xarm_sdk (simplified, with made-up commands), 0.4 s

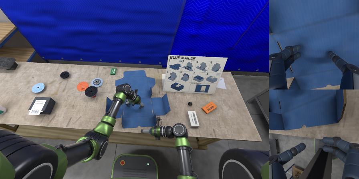R 312 -77 944, 19 39 -90, 8 -92 -39, 40, tips 0 -29 130, 12 28 130, -12 28 131. L 508 23 918, 6 0 -100, -21 -98 -1, 71, tips 0 46 144, 12 -43 145, -12 -43 145. Base. Head 3 57. Camera 99 2 1792, 54 3 -84, 5 -100 0
right.set_servo_cartesian([312.1, -77.0, 943.9, -156.8, -11.8, -0.1])
right.set_gripper_position(270)
right.move_thumb(0.0, -29.3, 129.6)
right.move_index(11.5, 27.6, 130.0)
right.move_middle(-11.5, 28.1, 131.1)
left.set_servo_cartesian([507.9, 22.9, 918.3, -179.3, -3.1, -12.0])
left.set_gripper_position(482)
left.move_thumb(0.0, 45.5, 144.0)
left.move_index(11.5, -42.9, 145.2)
left.move_middle(-11.5, -43.2, 145.0)
base.move(0.0, 0.0, 0.0)
head.move(2.9, 57.3)

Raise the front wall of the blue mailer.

right.set_servo_cartesian([333.3, -89.8, 934.3, -156.7, -11.8, 4.7])
right.set_gripper_position(272)
right.move_thumb(0.0, -29.7, 129.7)
right.move_index(11.5, 27.5, 130.1)
right.move_middle(-11.5, 28.0, 131.1)
left.set_servo_cartesian([504.8, 25.4, 906.2, -179.0, -2.9, -12.7])
left.set_gripper_position(466)
left.move_thumb(0.0, 42.8, 145.1)
left.move_index(11.5, -42.8, 145.6)
left.move_middle(-11.5, -44.2, 146.3)
base.move(0.1, 0.1, 0.0)
